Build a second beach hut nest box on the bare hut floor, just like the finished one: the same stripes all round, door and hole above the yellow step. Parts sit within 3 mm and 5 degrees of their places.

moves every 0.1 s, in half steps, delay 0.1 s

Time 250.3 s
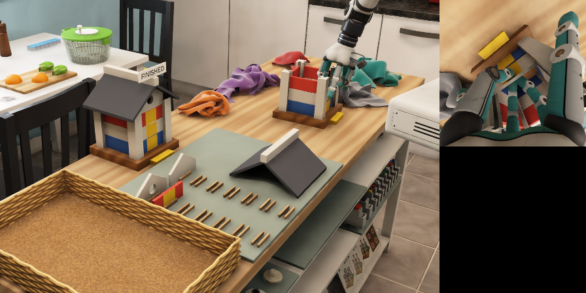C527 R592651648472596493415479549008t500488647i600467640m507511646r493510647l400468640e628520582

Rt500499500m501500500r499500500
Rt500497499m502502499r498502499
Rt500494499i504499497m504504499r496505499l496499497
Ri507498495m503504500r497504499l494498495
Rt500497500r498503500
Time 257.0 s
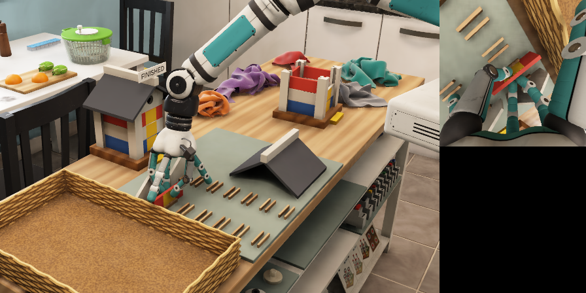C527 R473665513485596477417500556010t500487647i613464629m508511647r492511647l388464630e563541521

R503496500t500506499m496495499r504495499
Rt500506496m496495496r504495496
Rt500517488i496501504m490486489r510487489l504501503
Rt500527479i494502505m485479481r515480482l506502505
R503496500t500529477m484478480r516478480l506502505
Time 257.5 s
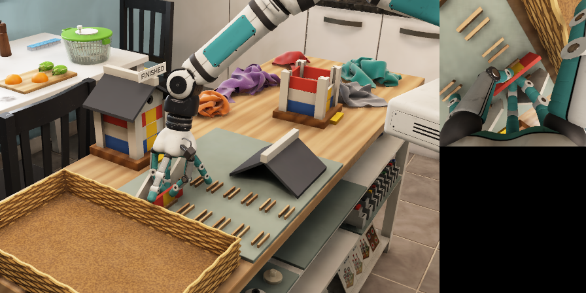C527 R473665513485596477417500556004t500490646i609465633m506508647r494508646l392465633e563541521

R503488500i494502505l506502505
R503474500i494502505r515479481l506502505
R503456500i494502505l506502504
R506442503i494502504l506502504
R522442520i494502504l507502504
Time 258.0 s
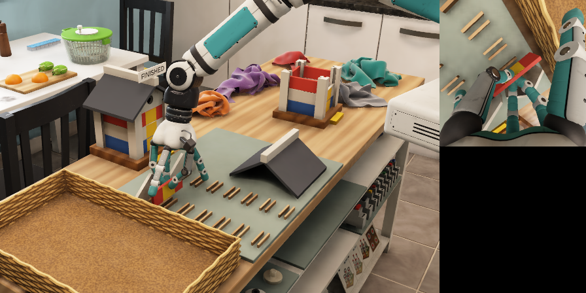C527 R474655514485596477417500556003t500491646i600468639m506508646r494508646l400468639e565536521

R540450542i495501503l507502504
R556462562500498500500i494502503l507502504
R567470574l507502504
R572472578i496501502m485478480
R573472580i495501502l504501502
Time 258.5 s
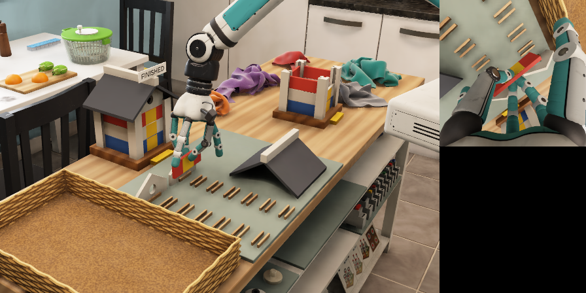C527 R488646530484596477417499555003t500491646i594470643m506508646r494508646l409470644e575521528

R574472578
R573472577500498500500
R572472578
R573474580
R573472580
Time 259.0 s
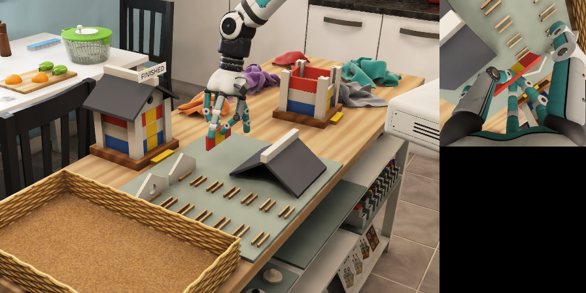C527 R507640552484596477416499554003t500491646i590470645m506508646r494508646l411471645e587511538

R572472578501498499500
R572472578
R573474580
R573472580
R572472578
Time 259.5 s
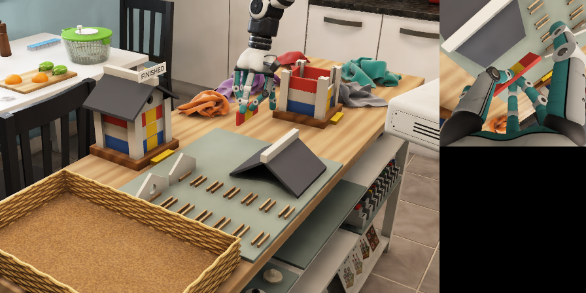C527 R526632574484596477416499554003t500491646i590470645m506508646r494508646l411471645e599505545

R572472578500498500500
R572474578
R573474580
R573474580
R572474578500498497500
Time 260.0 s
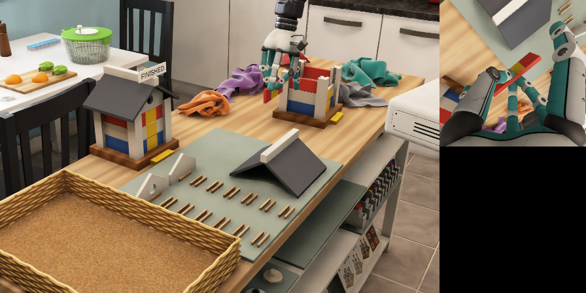C527 R545626596484596476415499553003t500491646i590470645m506508646r494508646l411471645e610502552

R572476578
R573480580
R574486581
R573492580
R573496580500498500500t500527479m486477480r514478481
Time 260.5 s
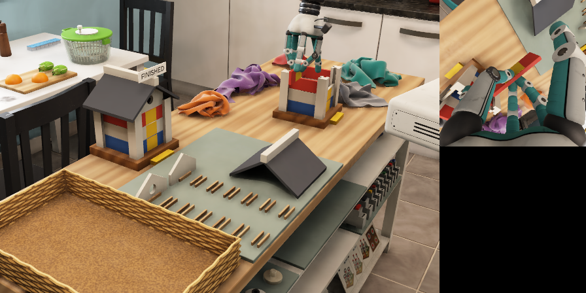C527 R566621620485596476415500552003t500491646i590470645m506508646r494508646l411471645e617504561

R574498581
R574498581
R573498580503500500500
R572500578
R569502575501498499500
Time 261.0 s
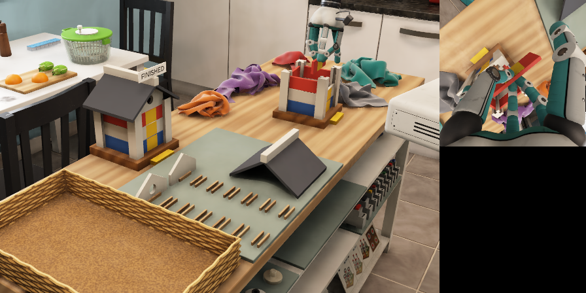C527 R584621640485596476414499551003t500491646i590470645m506508646r494508646l411471645e624510572

R562504568
R539512541
R515518513
R503512500
hold
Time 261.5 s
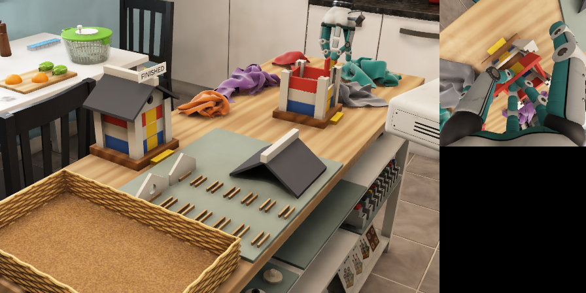C527 R593625650486596476414500551003t500491646i590470645m506508646r494508646l411471645e627516579

hold
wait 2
R500500497
R499500496
hold
hold
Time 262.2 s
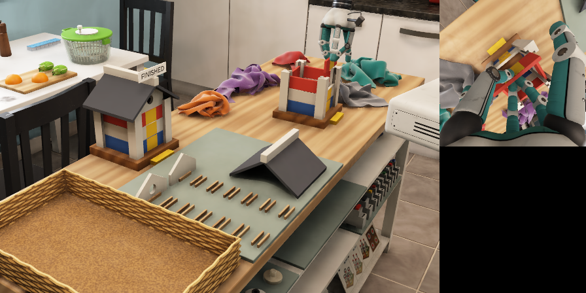C527 R593625650486596476414500551003t500491646i590470645m506508646r494508646l411471645e627516578

hold
R503500497500500503500
R503504497501500504500
R503506497501500504500
R503506497
R503504497500500503500
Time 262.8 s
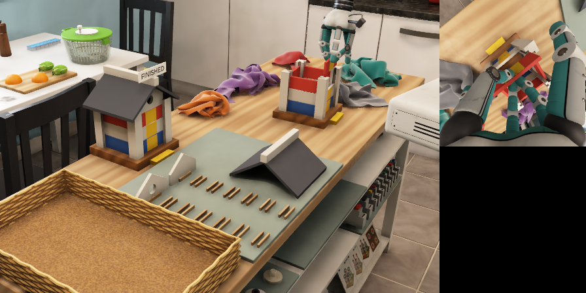C527 R593626650483596477414497551003t500491646i590470645m506508646r494508646l411471645e627516579

R503504497
R503506497
R501508499
R501506499
R501504499
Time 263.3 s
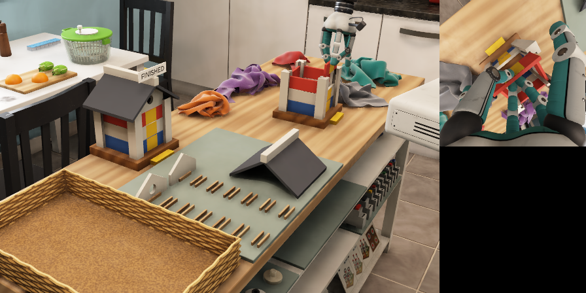C527 R593628650483596477414497550003t500491646i590470645m506508646r494508646l411471645e627517579

hold
hold
hold
R500504497
R500514497
R501526499
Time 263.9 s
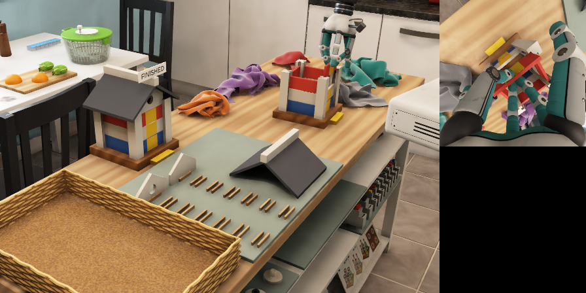C527 R593631650483596477414497550003t500491646i590470645m506508646r494508646l411471645e627518580

R501536499
R501540499
R501540499
R501530499
R500518497t500521485m490481486r510483487
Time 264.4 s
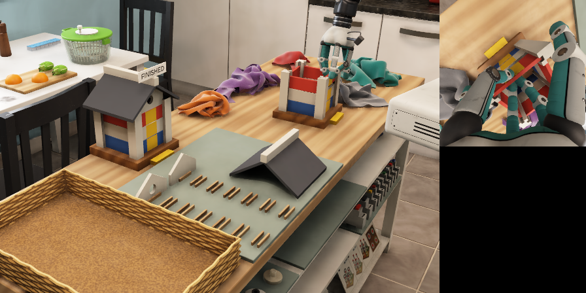C527 R593641650483596477414497551003t500491646i590470645m506508646r494508646l411471645e626523584

R500506497t500508496m496493496r504494496
Rt500499500m500501500r500501500
hold
Rt500500499m500500499r500500499
Rt500500499m500500499r500500499
Rt500498499m501502499r499502499
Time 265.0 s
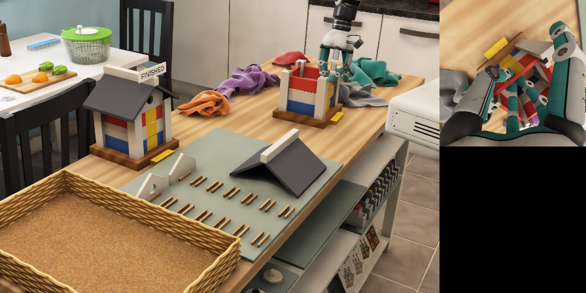C527 R593642650483596477414497551008t500488646i590470645m507510647r493510646l411471645e626523584

Rt500494500i508498496m503504500r497504500l492498496
Rt500493500i513496493m503504500l485495491
Rt500495501i513496492l482494488
Rt500499500i513496491l487496491
Ri511497491r499501500l490497492
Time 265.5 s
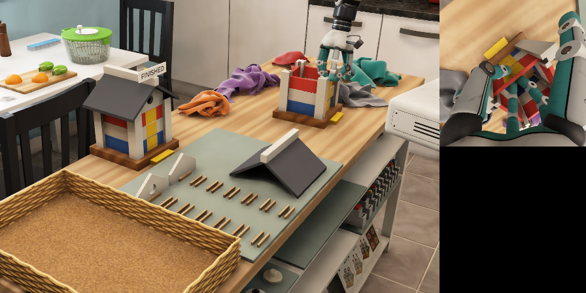C527 R593642650483596477414497551019t500481647i603466637m510514646r490514646l395466635e626523584

Rt500501500l493498495
Ri506498495
Ri503499498
R501496499i502499499
R501486499l499500499
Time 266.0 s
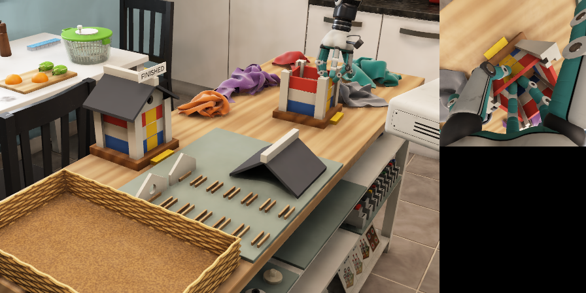C527 R593642650483596477414497551019t500482646i613464629m510514646r489514646l388464630e626523584

R501472499
R499454496
R492440488501502499500t500498500m502502500r499502500
R468436467503502497500
R442440445503500497500
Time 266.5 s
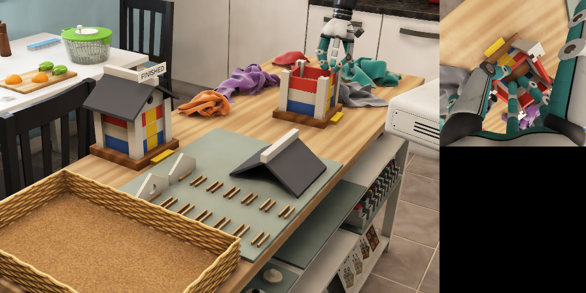C527 R590629647483596478414497551022t500481647i613463629m511515646r489515646l387464629e626515577

R429450435503500497500
R427462432504502496500
R427478432
R427494429503500497500
R425508427504500496500
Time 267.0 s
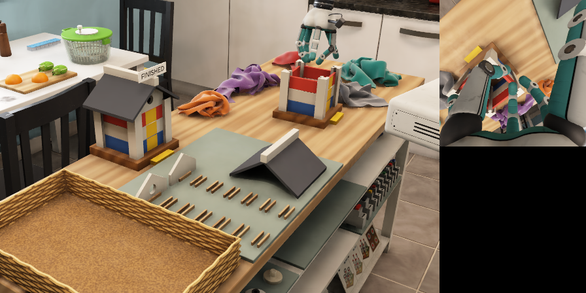C527 R570622629487597482415498552024t500480647i613463629m512516646r488516646l387464629e619506564

R423516427
R423520427504502499500
R423520427506502497500
R424520426
R424520426503500497500
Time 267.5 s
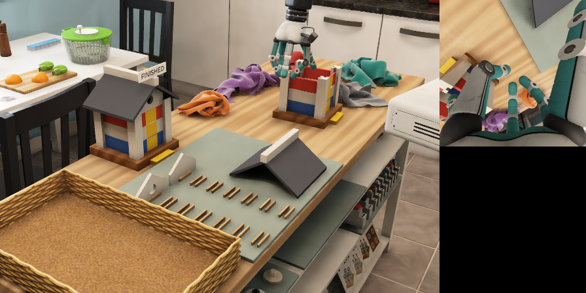C527 R548627609490599486415498553024t500480647i613463629m512516646r488516646l387464629e609504556

R424520426504502496500
R424520426
R424520426504502499500
R424518429504502499500
R424518429504500499500
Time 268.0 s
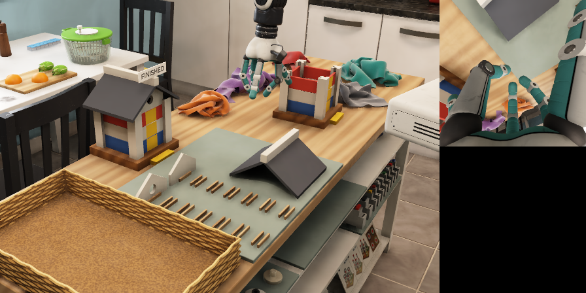C527 R527633589493599491416499554024t500480647i613463629m512516646r488516646l387464629e597508548

R424520429503500497500
R424520426503500497500
R424520426504502499500
R425520427504502499500
R424520429506500497500
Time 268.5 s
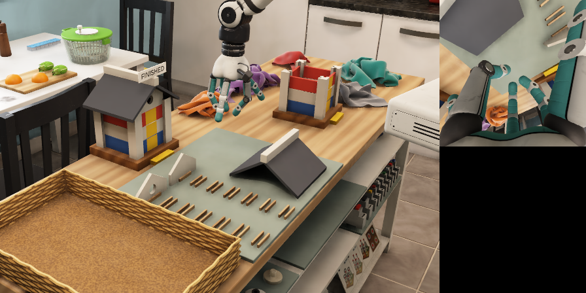C527 R505639569496600495416500555024t500480647i613463629m512516646r488516646l387464629e583516540

R424518429506500497500
R424518426503502497500
R425520427503502497500
R428522430504500499500
R443528446503500500500
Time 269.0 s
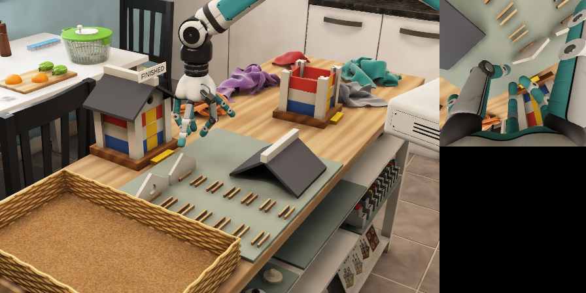C527 R482646547500600499417500555024t500480647i613463629m512516646r488516646l387464629e570530531

R463534464
R483522483501500501500
R497506494
R503496500
hold
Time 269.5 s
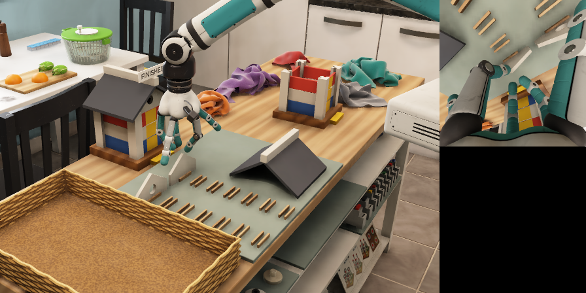C527 R479651544500600500417500555024t500480647i613463629m512516646r488516646l387464629e566537528

hold
hold
R504498502
hold
R504496502
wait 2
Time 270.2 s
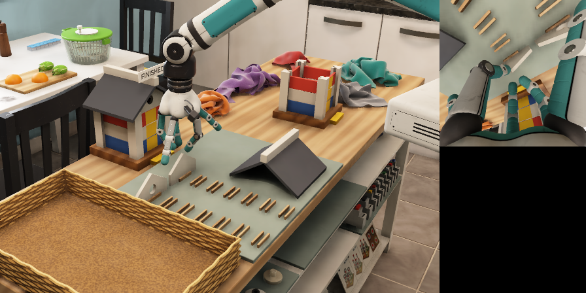C527 R479650545500600500417500555024t500480647i613463629m512516646r488516646l387464629e566536528

hold
R504506499
R504516499
R504528499
R503534500t500502500m499499500r501499500
R503530500t500505500m497496500r502496500
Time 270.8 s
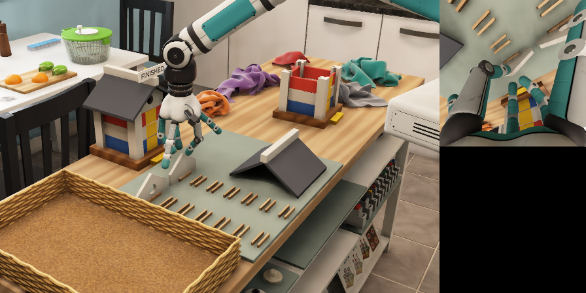C527 R479656544500600500417500555023t500481647i613463629m512516646r488516646l387464629e565540529

R503520500500500500500
Rt500505500m497496500r503496500
Rt500505500m497496500r503496500
R503498500t500505500m497496500r503496500
Rt500505500m497496500r503496500
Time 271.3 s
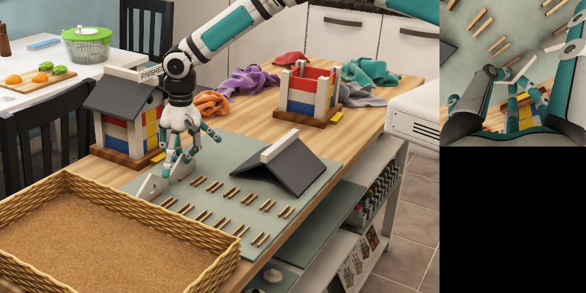C527 R479659544500600500417500555010t500488647i613463629m508511647r492511647l387464629e564542529

Rt500502500m497495500r503496500
Rt500506497m497495497r503496497l501500501
Rt500517488i497501502m491487489r509487490l505501504
R503496500t500527479i494502505m485480481r514481482l506502505
R503486500t500528477i492503507m485479480r515479481l506502505
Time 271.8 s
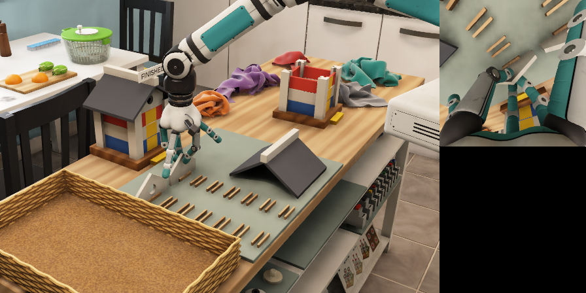C527 R479660544500600500417500555005t500490646i610464631m506509646r494509646l389464631e564542529

R503474500i494502505l506502505
R504456499t500527479i497501503l506502505
R506442503i498501502m486479482l506502504
R519438523l506502504
R541448546501500501500i498500501l506502504
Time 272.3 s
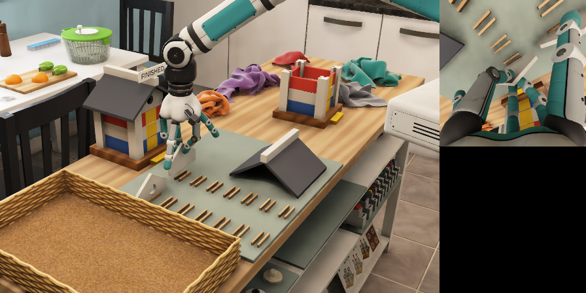C527 R479649545500600500417500555004t500491645i602467639m506509646r494509646l398467638e567534529

R555458566503500506500l507502504
R563464578503500506500l507502504
R569466584504498504500r514479482l507502504
R569468584504498504500l506502503
R567468582504498504500
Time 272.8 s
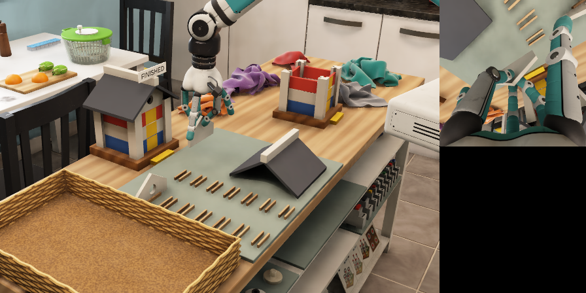C527 R495639565495600503416495555004t500491645i596469643m506509646r494509646l408470644e580519537

R567466582504500504500
R569466584504500504500
R569466584504498504500
R567468582503498506500
R567468582503500506500
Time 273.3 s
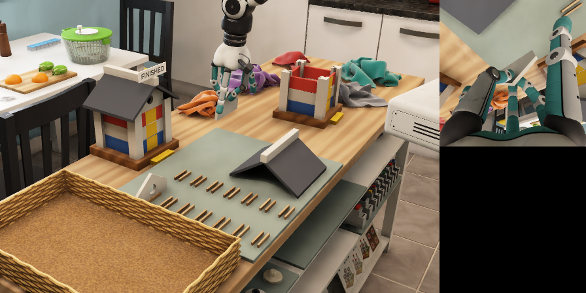C527 R512631588490599506416489553004t500491645i595469643m506509646r494509646l411471645e593509544

R567468582504500504500
R567466582504498504500
R567466582504498504500
R569468584506500506500
R569470584506500506500
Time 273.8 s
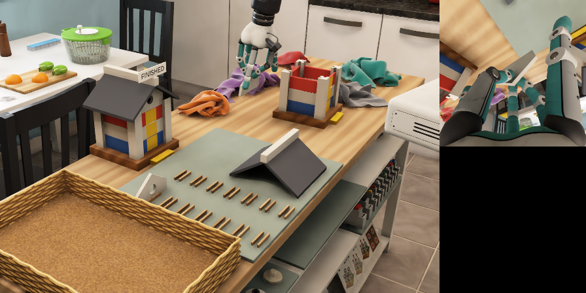C527 R532622613484598509416482552004t500491645i595469643m506509646r494509646l411471645e605504550

R569472584504500504500
R569478584504498504500
R569484584504498504500
R570492585504500504500m486478482r513478482
R571498587503500506500
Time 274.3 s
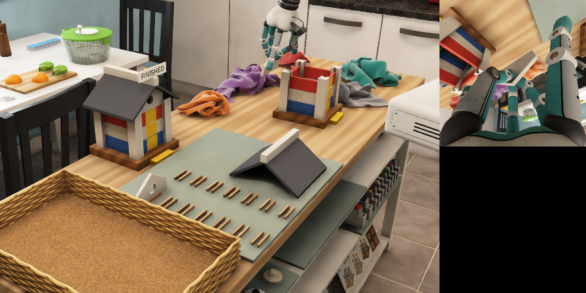C527 R550617637480597512417476550004t500491645i595469643m506509646r494509646l411471645e613504558

R571498587504500507500
R570498585506500506500
R567500579504498504500
R559504571504498504500
R537514545
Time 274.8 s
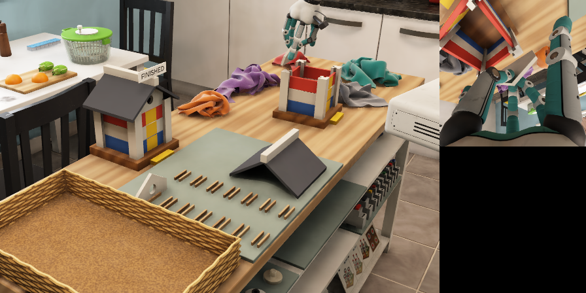C527 R566617658475596514418471549004t500491646i595469643m506509646r494509646l411471645e620509569

R515518516
R504512502
hold
hold
hold
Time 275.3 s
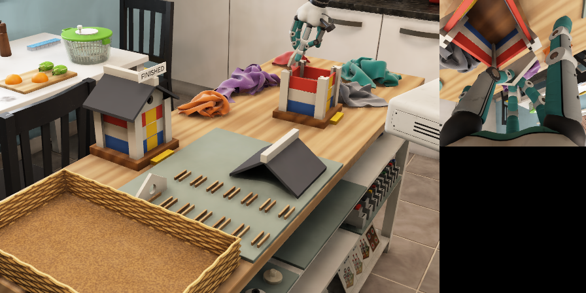C527 R569620662474595515418470548004t500491646i595469643m506509646r494509646l411471645e621511571

hold
Rm487477481
R500498497
hold
R500498497
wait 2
R501502499501500501500
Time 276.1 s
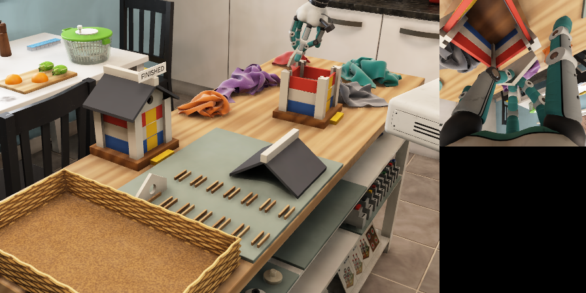C527 R569620662474595515418470548004t500491646i595469643m506509646r494509646l411471645e621510571

R501504499
R503508497501500501500
R503510497503502503500
R501508499
R501504499
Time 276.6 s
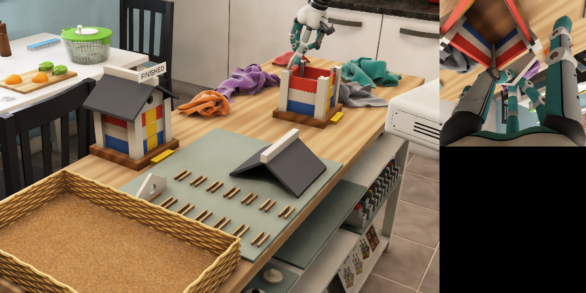C527 R569623662473595517419468549004t500491646i595469643m506509646r494509646l411471645e621511571

R503502497
R504500496
R506500497
R506500497
R501498499497500497500
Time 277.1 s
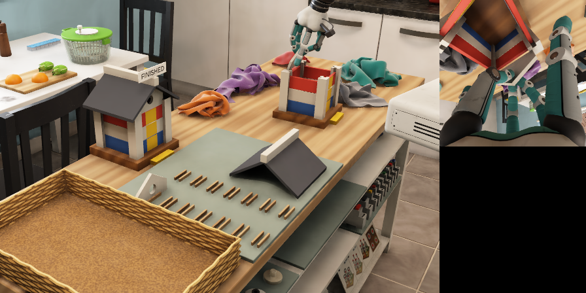C527 R569624661473595517419468548004t500491646i595469643m506509646r494509646l411471645e621511571

R497498500496500493500
R494498503495498489500
R491498505490498484500
R490498507488500481500t500526480r512477481
R489500505488502478500
